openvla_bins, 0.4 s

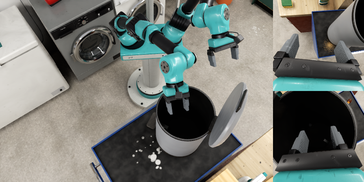R 173 73 931, 18 94 30, -97 21 -9, 59. L 381 -136 972, 27 90 33, -95 32 -8, 94. Camera 1227, -7 -46 -89

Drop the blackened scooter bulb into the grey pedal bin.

88 72 127 132 113 126 197 128 128 128 128 128 128 255
